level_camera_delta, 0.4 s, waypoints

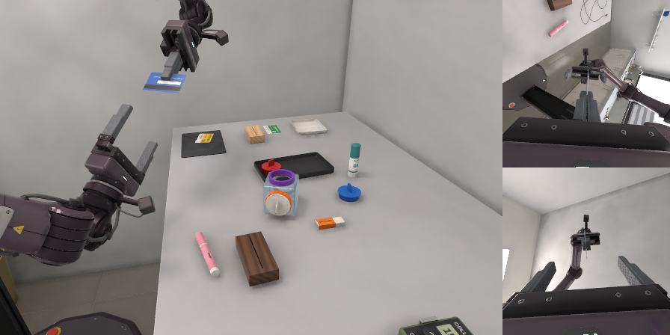R -232 220 603, 30 -53 79, 10 84 53, 110. L -190 140 720, -24 54 -81, -10 -84 -53, 0. Base. Camera 446, -2 46 89, 100 4 0

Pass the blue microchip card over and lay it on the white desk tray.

R500500501 L500500501500500500501 B528595372
